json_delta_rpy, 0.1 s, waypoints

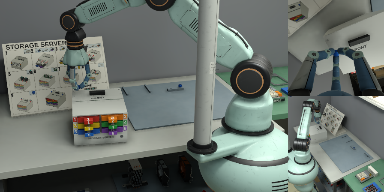R 454 423 168, -1 -1 -100, -93 -38 1, 10, tips 0 -12 146, 12 6 146, -12 7 146. Base. Camera -859 803 763, 81 -41 -43, -44 -90 2

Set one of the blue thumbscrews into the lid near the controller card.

{"arm": {"position": {"x": -3.5, "y": 17.6, "z": -5.9}, "rotation": {"roll": 0.6, "pitch": -0.2, "yaw": 6.0}, "grip": 0.00, "thumb": {"thumb_x": 0.0, "thumb_y": 12.1, "thumb_z": -6.1}, "index": {"index_x": -14.7, "index_y": -7.6, "index_z": -9.0}, "middle": {"middle_x": 15.6, "middle_y": -9.2, "middle_z": -9.8}}, "base": {"forward": 0.1, "left": 0.0, "turn_left": 0.0}}
